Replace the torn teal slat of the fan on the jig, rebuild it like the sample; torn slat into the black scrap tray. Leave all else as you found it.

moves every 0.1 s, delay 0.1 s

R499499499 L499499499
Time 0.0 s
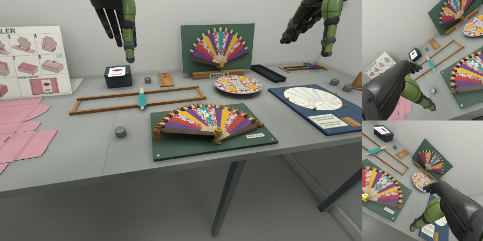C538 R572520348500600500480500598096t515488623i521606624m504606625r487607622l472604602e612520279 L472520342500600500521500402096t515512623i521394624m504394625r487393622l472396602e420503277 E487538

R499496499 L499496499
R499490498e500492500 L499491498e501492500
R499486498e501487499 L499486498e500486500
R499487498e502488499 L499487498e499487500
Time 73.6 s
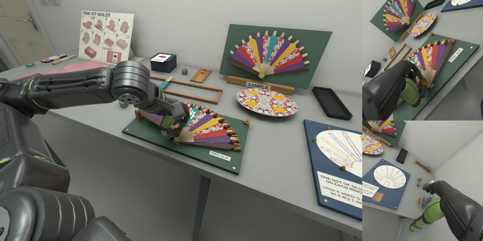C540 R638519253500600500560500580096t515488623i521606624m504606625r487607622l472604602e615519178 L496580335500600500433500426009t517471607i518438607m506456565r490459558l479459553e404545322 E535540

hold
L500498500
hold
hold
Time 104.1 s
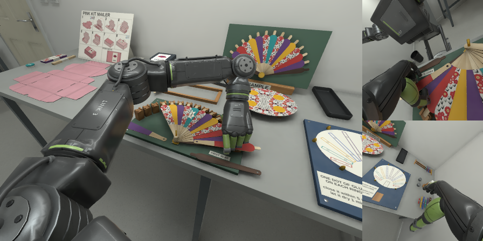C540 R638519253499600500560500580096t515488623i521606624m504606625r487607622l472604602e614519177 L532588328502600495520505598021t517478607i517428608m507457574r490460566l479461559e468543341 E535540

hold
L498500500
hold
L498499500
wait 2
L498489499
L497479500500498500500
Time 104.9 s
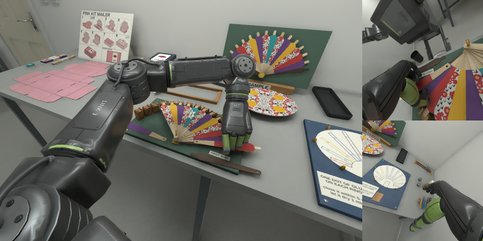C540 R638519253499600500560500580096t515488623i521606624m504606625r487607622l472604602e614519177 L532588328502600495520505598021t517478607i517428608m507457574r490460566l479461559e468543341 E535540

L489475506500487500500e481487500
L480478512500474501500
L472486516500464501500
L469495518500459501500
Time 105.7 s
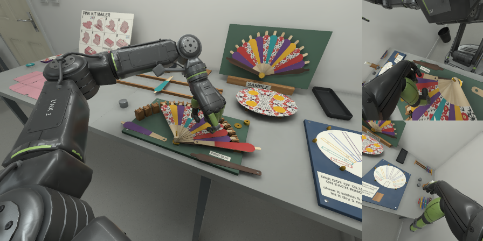C540 R638519253499600500560500580096t515488623i521606624m504606625r487607622l472604602e615520177 L513579340503600497433504574021t517478607i517428608m507457574r490460566l479461559e426540335 E535540

L468500518500457500500
L469500518500457500500
L470501518500458500500
L471501517500460500500
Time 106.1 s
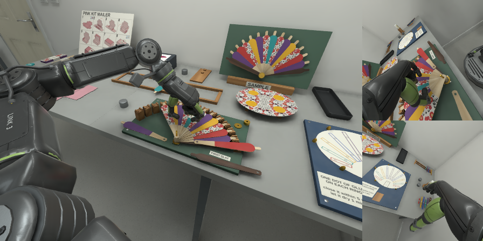C540 R638519253499600500560500580096t515488623i521606624m504606625r487607622l472604602e615519177 L501579348504600499404504526021t517478607i517428608m507457574r490460566l479461559e411543327 E535540

L477500513500468499500
L484499509500477499500
L491499506500487500500
L497500503500495500500
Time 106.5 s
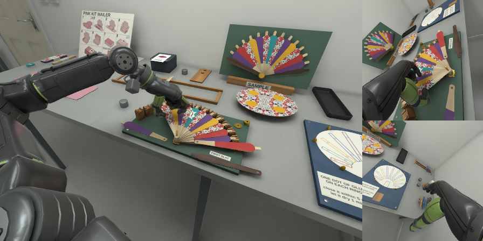C540 R638519253500600500560500580096t515488623i521606624m504606625r487607622l472604602e615519178 L492580355505600502403506477021t517478607i517428608m507457574r490460566l479461559e400548318 E535540

L499500501500498500500
hold
hold
L500499499
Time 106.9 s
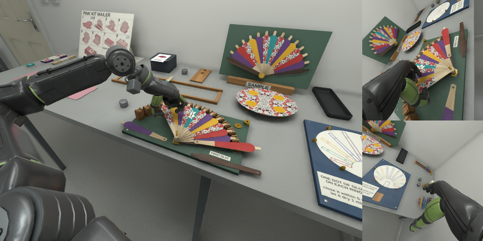C540 R638519253500600500560500580096t515488623i521606624m504606625r487607622l472604602e615519177 L490580355505600502404506472021t517478607i517428608m507457574r490460566l479461559e399549317 E535540

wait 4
L501499500
hold
hold
L500500499
hold
hold
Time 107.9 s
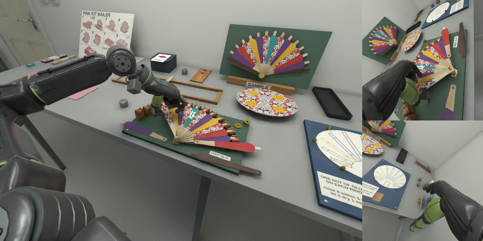C540 R638519253500600500560500580096t515488623i521606624m504606625r487607622l472604602e615519177 L491580355505600502404505472021t517478607i517428608m507457574r490460566l479461559e399548317 E535540

L500505499
L500511499500501501500
L500512500
L501508500
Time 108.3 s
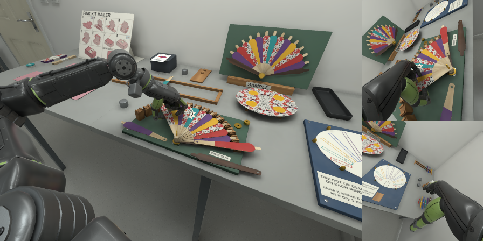C540 R638519253500600500560500580096t515488623i521606624m504606625r487607622l472604602e615519177 L491583355504600502404505473021t517478607i517428608m507457574r490460566l479461559e399549317 E535540

L500504499
hold
hold
Lt500495500i500505500
hold
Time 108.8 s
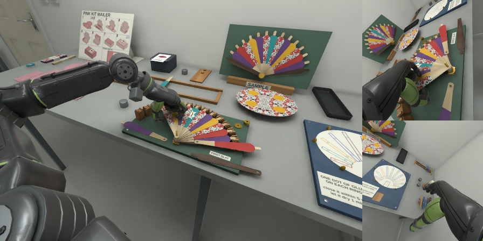C540 R638519253500600500560500580096t515488623i521606624m504606625r487607622l472604602e615519177 L491585355504600502404505473021t517478607i517428607m507457574r490460566l479461559e399549317 E535540

hold
Li501505500
Lt500499500i501505500
Lt500498500
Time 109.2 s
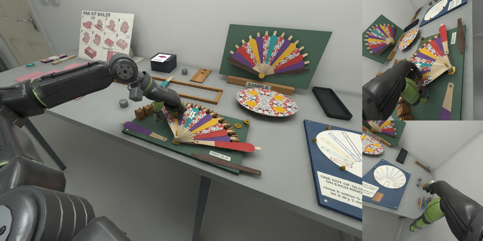C540 R638519253500600500560500580096t515488623i521606624m504606625r487607622l472604602e615519177 L491585355504600502404505473014t517474607i517433607m507457574r490460566l479461559e399549317 E535540

Lt500497500i500505501
Lt500496500i500504501
Lt500500499i500501499
Lt500499498i500501498m500500498r500500498l500500498
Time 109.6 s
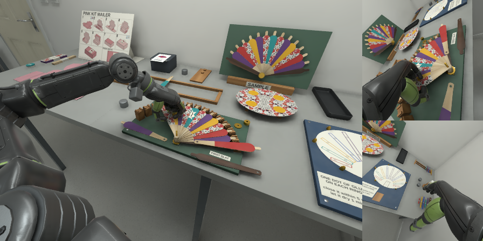C540 R638519253500600500560500580096t515488623i521606624m504606625r487607622l472604602e615519178 L491585355505600502404505473010t517472607i518437609m507457574r490460566l479461559e399549317 E535540

Lm500500497r500500497
Lt500498499i500503499l500500497
Lt500498500m500500498r500500498
hold
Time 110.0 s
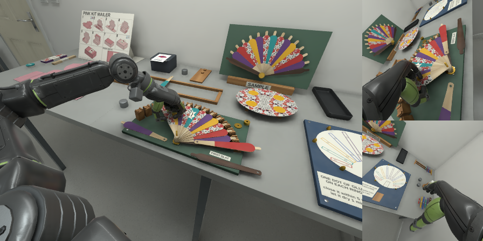C540 R638519253500600500560500580096t515488623i521606624m504606625r487607622l472604602e615519177 L491585355504600502404505473010t517472606i518437608m507457571r490460563l478461557e399549317 E535540

hold
L500497500500501500500
L500495500500502500500
L501490500500502500500
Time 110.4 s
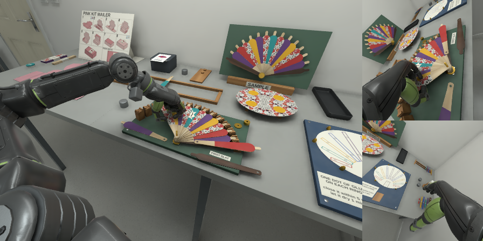C540 R638519253500600500560500580096t515488623i521606624m504606625r487607622l472604602e615519177 L491584355504600502404505474010t517471607i518437608m507456570r490460562l478461556e399549317 E535540

L501487499500503500500
L500486499
L500485499
L500485499
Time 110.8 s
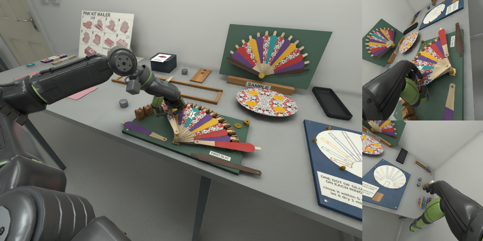C540 R638519253500600500560500580096t515488623i521606624m504606625r487607622l472604602e615519177 L491580355504600502403505477010t518471607i518437608m507456570r490460562l478461556e400548318 E535540

L500487500
L500492500
hold
hold
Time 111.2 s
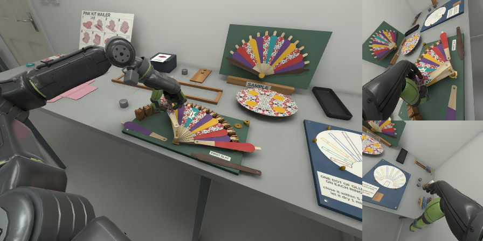C540 R638519253500600500560500580096t515488623i521606624m504606625r487607622l472604602e615519177 L491575355504600502403505477010t518471607i518437608m507456570r490460562l478461556e400547318 E535540

L507499496500509500500
L516500492500520500500
L525501489500530500500e524487520
L531501486500538500500e532485525
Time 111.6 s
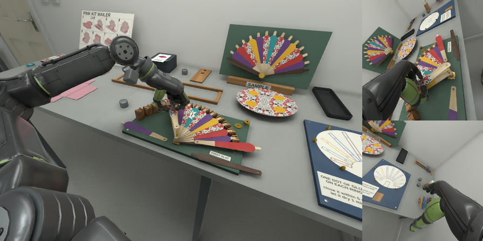C540 R638519253500600500560500580096t515488623i521606624m504606625r487607622l472604602e615519178 L494575353505600501400505491010t518471607i518437608m507456570r490460562l478461556e403546321 E535540

L535500484501543500500e541485528
L536501484501545500500e550487529
L536500484500545499500
L536500483500545498500
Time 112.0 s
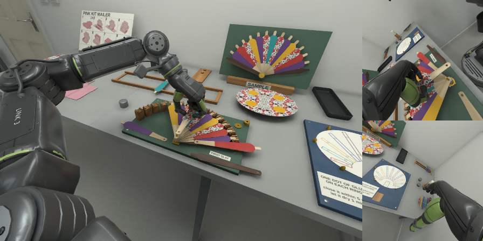C540 R638519253500600500560500580096t515488623i521606624m504606625r487607622l472604602e615519177 L511575345504600498419504558010t518471607i518437608m507456570r490460562l478461556e427539335 E535540

L536501483501545498500
L535502483501545499500e569496513
L533507483501543498500e566498507
L528514485501537498500e557503502
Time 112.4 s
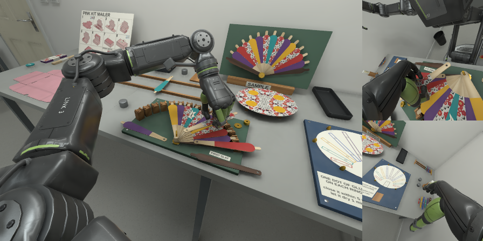C540 R638519253500600500560500580096t515488623i521606624m504606625r487607622l472604602e615519177 L524576339504600496466505594010t518471607i518437608m507456570r490460562l478461556e449538340 E535540

L516520491500522499500
L505523497500508500500
L498519500
L498513500t499499499i500503499m500500499r500499499
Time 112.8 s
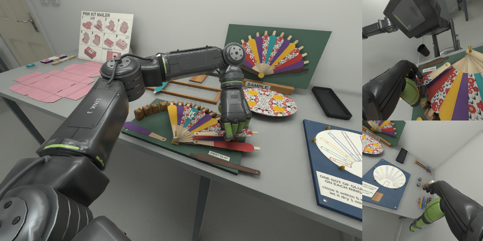C540 R638519253499600500560500580096t515488623i521606624m504606625r487607622l472604602e614519177 L532586334503600495502505600010t518471607i518437608m507456570r490460562l478461556e465542341 E535540

L499506500t500499500i500501500r500500499
Lt500501500i500499500m500500501r500501500
L499499500t500504500i500497500m500500501r500500501
Lt499506501i499494499
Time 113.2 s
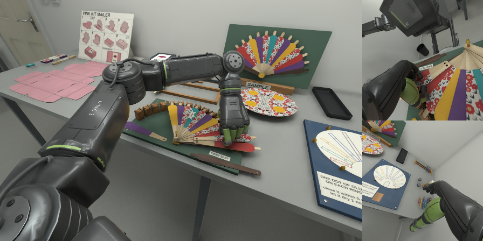C540 R638519253499600500560500580096t515488623i521606624m504606625r487607622l472604602e614520177 L532588335504600495502505600010t517472607i518436608m507457570r490460562l478461556e465543341 E535540

Lt499506501i499492500m500500502r500500502l500500502
Lt499504500m500500503r500500502
Lt500503499i500497500r500500502
Lr500500502l501500502
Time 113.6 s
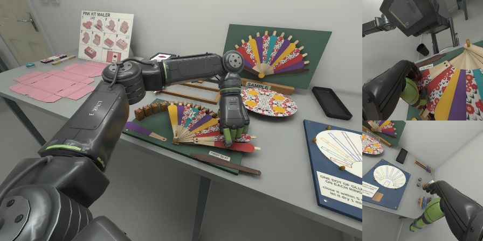C540 R638519253499600500560500580096t515488623i521606624m504606625r487607622l472604602e614520177 L532588335504600495502505600021t516478607i517428608m507457573r490460564l478461558e465543341 E535540

Lt500500499m500500501
hold
Lt500499500
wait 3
L498499500
hold
hold
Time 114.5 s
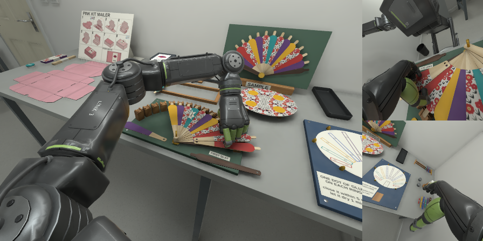C540 R638519253499600500560500580096t515488623i521606624m504606625r487607622l472604602e614520177 L532588335504600495502505600021t517478606i517428608m507457574r490460566l479461560e465543341 E535540

hold
L499489500
L497479501500498500500
L488475505500487500500e479487499
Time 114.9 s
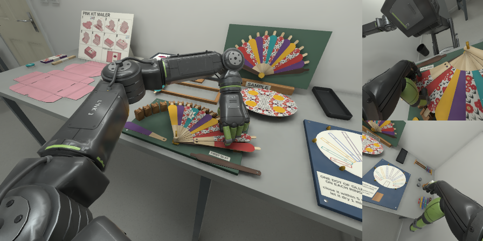C540 R638519253499600500560501580096t515488623i521606624m504606625r487607622l472604602e614519177 L532584335504600495501505600021t517478606i517428608m507457574r490460566l479461560e464542341 E535540

L477478511500473501500e459488499
L469486515500463501500e445495497
L465494517499459501500e437501492
L464498518499457501500e436502486
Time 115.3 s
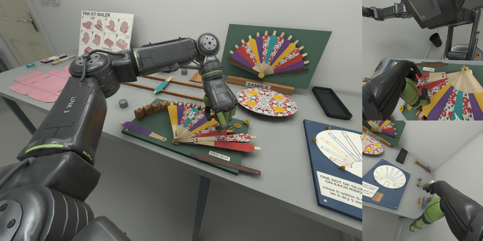C540 R638519253499600500560500580096t515488623i521606624m504606625r487607622l472604602e615519177 L520578341504600497452505588021t517478606i517428608m507457574r490460566l479461560e442539340 E535540

L465499518499456501500
L466500517500457501500
L466500517500457500500
L466499516499458500500
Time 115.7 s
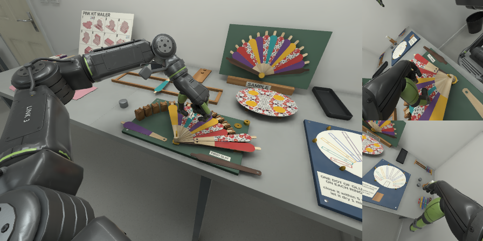C540 R638519253499600500560500580096t515488623i521606624m504606625r487607622l472604602e615519177 L506578350505600499408505539021t517478606i517428608m507457574r490460566l479461560e417542330 E535540

L468500515499461500500
L476503512500470500500
L485506508500481500500
L493504504500490500500
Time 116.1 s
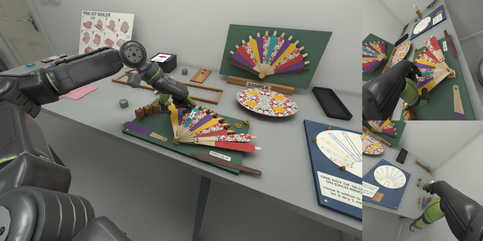C540 R638519253500600500560500580096t515488623i521606624m504606625r487607622l472604602e615519178 L495580355505600501400505495021t517478606i517428608m507457574r490460566l479461560e404546322 E535540

L497502501500496500500
L499500500500498500500
hold
hold
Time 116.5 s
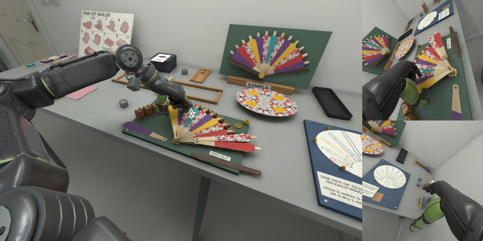C540 R638519253500600500560500580096t515488623i521606624m504606625r487607622l472604602e615519177 L494580356505600501401505490021t517478606i517428608m507457574r490460566l479461560e403547321 E535540

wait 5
L501506499
L501512499
L500512500
L500508500
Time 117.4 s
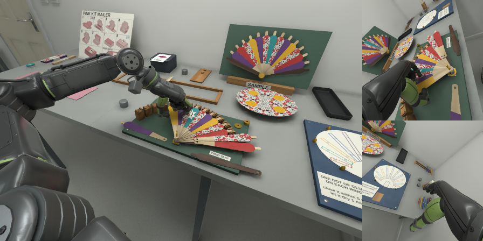C540 R638519253500600500560500580096t515488623i521606624m504606625r487607622l472604602e615519177 L495584356505600501401505490021t517478606i517428608m507457574r490460566l479461560e403547321 E535540

hold
hold
hold
Lt500495500i500505500
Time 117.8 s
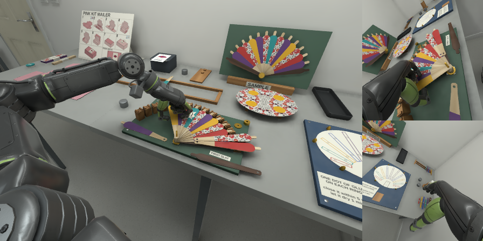C540 R638519253500600500560500580096t515488623i521606624m504606625r487607622l472604602e615519177 L495585356505600501401505490021t517478606i517428608m507457574r490460566l479461560e403548321 E535540

hold
Li500505500
Lt501498500i501505500
Li501505500
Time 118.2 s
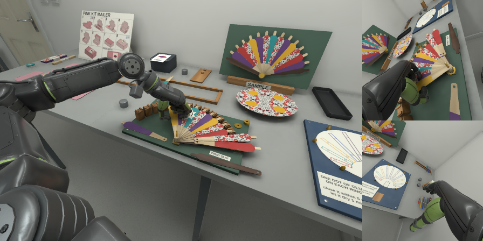C540 R638519253500600500560500580096t515488623i521606624m504606625r487607622l472604602e615519177 L495585356505600501401505490013t517473606i517434608m507457574r490460566l479461560e403548321 E535540

Lt500503500i501505500
Li500505500
Li500505500
Lt500499500i500501500
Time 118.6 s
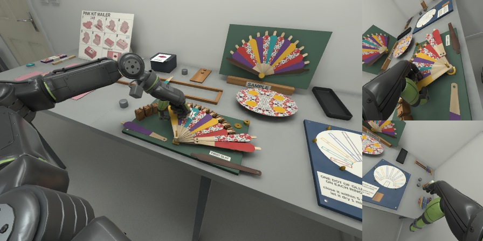C540 R638519253500600500560500580096t515488623i521606624m504606625r487607622l472604602e615519177 L495585356505600501401505490013t517476606i518439608m507457574r490460566l479461560e403548321 E535540

Lt500497500i500501499m500500498r500500499l500500499
Lt500496499i500502498m500500497r500500497l500500498
Ll500500497
Lt500498499m500500497
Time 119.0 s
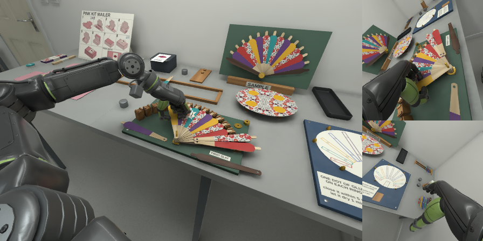C540 R638519253500600500560500580096t515488623i521606624m504606625r487607622l472604602e615519177 L495585356505600501401505490011t517473607i518438608m507457571r490460564l478461558e403548321 E535540

L500500500r500499498
hold
hold
L500498500500501500500
L500495499500502500500
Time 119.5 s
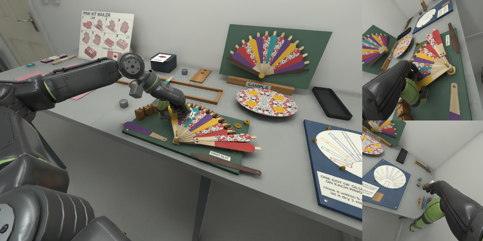C540 R638519253500600500560500580096t515488623i521606624m504606625r487607622l472604602e615519177 L495585356505600501401505490011t517473607i518438608m507457569r490459562l478461556e403548321 E535540

L500490499500502500500
L500486499500502500500
L500484499500502500500
L500484499
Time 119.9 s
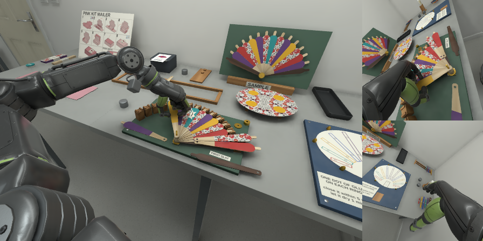C540 R638519253500600500560500580096t515488623i521606624m504606625r487607622l472604602e615519177 L495580355505600500400505494011t517473607i518438608m507457569r490459562l478461556e404547321 E535540

L500485500
L500486500
L500491499
hold
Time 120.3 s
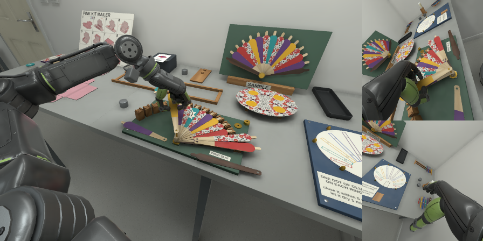C540 R638519253500600500560500580096t515488623i521606624m504606625r487607622l472604602e615519177 L495575355505600501400505494011t517473607i518438608m507457569r490459562l478461556e404546322 E535540

hold
hold
L508500497500509501500e508492506
L518500494500519501500
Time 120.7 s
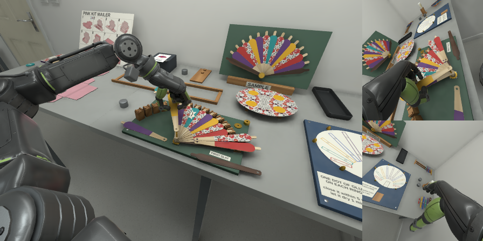C540 R638519253500600500560500580096t515488623i521606624m504606625r487607622l472604602e615519177 L496575355505600500400505499011t517473607i518438608m507457569r490459562l478461556e406544323 E535540

L528500491500528501500
L534501488500535501500
L538501486500540501500
L540501485499543500500e559490526
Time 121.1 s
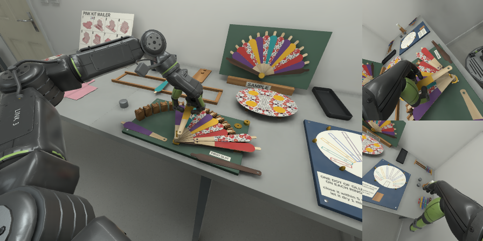C540 R638519253500600500560500580096t515488623i521606624m504606625r487607622l472604602e615520177 L508575351503600499409503541011t517473607i518438608m507457569r490459562l478461556e417541331 E535540

L540501485499544500500
L539501486500543500500
L537507486499540499500
L532513487499535499500e560503504
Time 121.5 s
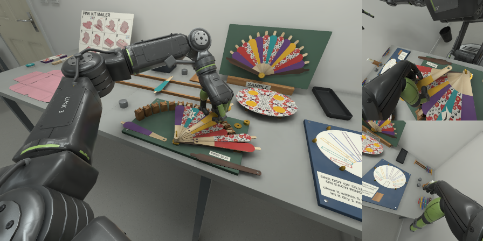C540 R638519253500600500560500580096t515488623i521606624m504606625r487607622l472604602e614519177 L527577343500600495459504591011t517473607i518438608m507457569r490459562l478461556e453539341 E535540

L518517492500522499500
L505519497
L498517500500501500500
L497512500i500502499l500499499
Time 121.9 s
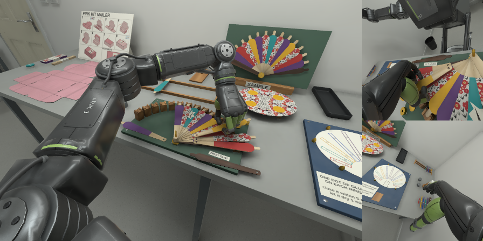C540 R638519253499600500560500580096t515488623i521606624m504606625r487607622l472604602e614519177 L532585341500600495477505597011t517473607i518438608m507457569r490459562l478461556e462542341 E535540

L499506500t500499500i500501500l500500499
Lt500501500i500499500l500500501
Lt500504501i500497500l500501501
Lt499506500i499494500
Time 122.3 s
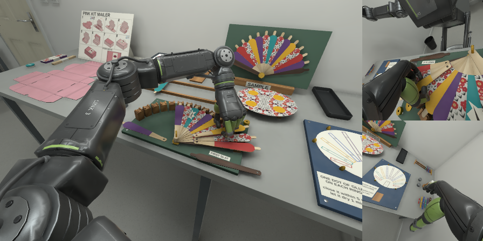C540 R638519253499600500560500580096t515488623i521606624m504606625r487607622l472604602e614520177 L532587341500600495477505597013t517474607i518437608m507457569r490459562l478461557e462543341 E535540

Li499491500m500500502r500500502l501500501
Lt499502499i499493499m500500503r500501503l501500502
Lm500500504
Lr500500502l500500502
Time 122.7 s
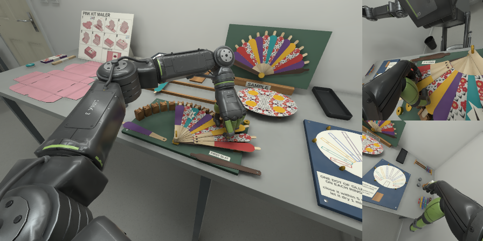C540 R638519253499600500560500580096t515488623i521606624m504606625r487607622l472604602e614519177 L532587341500600495477505597021t516479607i517428608m507457572r490460564l479461558e462542341 E535540

Lr500500502
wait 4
L498500500
Lm499500501
hold
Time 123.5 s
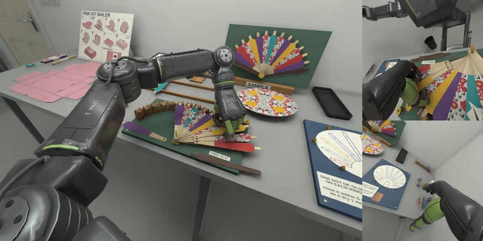C540 R638519253499600500560500580096t515488623i521606624m504606625r487607622l472604602e614519177 L531587341500600495477505597021t516479606i517428607m506457574r490460566l478461560e462543341 E535540

hold
L499490499
L497480500500498500500
L487477504501487500500
L475481509501475500500e455490497
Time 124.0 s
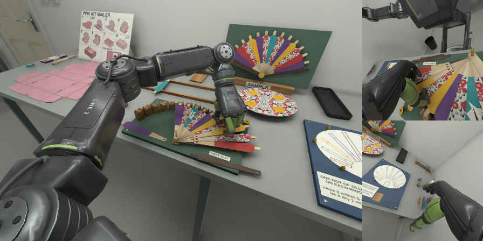C540 R638519253499600500560501580096t515488623i521606624m504606625r487607622l472604602e614519177 L531583341500600495476505597021t516479606i517428607m506457574r490460566l478461560e461541341 E535540

L465488513501466500500e442494494
L461495515500461500500e435500488
L461499515500459499500e436503483
L462499515501459499500
